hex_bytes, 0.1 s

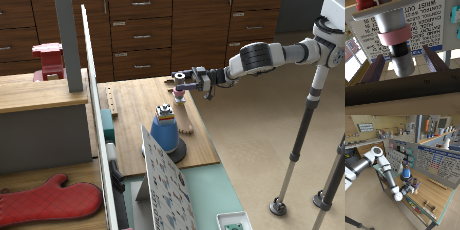R 43 891 1352, -97 -1 -22, 22 0 -97, 80. Base. Camera 1865, 2 62 79, 100 -3 0

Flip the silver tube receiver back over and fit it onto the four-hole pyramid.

800800800800800800A28800800800
